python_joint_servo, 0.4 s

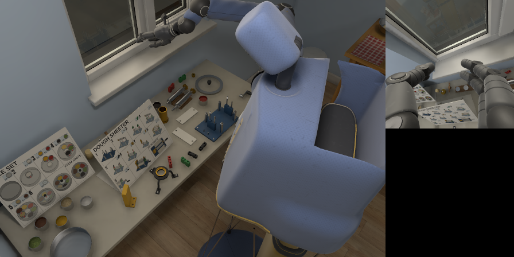R joints 18 76 -8 131 -62 -41 -111, 732 -496 561, 82 -6 -57, -41 -75 -52, 59, tips 0 -47 177, 15 35 178, -15 35 178. Torso joints 918. Base. Camera 46 692 1523, 23 -60 -77, -94 -35 0
arm.servo_j([0.319, 1.326, -0.139, 2.290, -1.077, -0.710, -1.932])
arm.gripper.move(0.059)
arm.move_thumb(0.000, -0.047, 0.177)
arm.move_index(0.015, 0.035, 0.178)
arm.move_middle(-0.015, 0.035, 0.178)
torso.move(0.918)
base.move(0.000, 0.000, 0.000)

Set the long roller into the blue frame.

arm.servo_j([0.565, 1.243, -0.330, 2.242, -1.448, -0.679, -1.682])
arm.gripper.move(0.040)
arm.move_thumb(0.000, -0.035, 0.177)
arm.move_index(0.015, 0.029, 0.178)
arm.move_middle(-0.015, 0.029, 0.178)
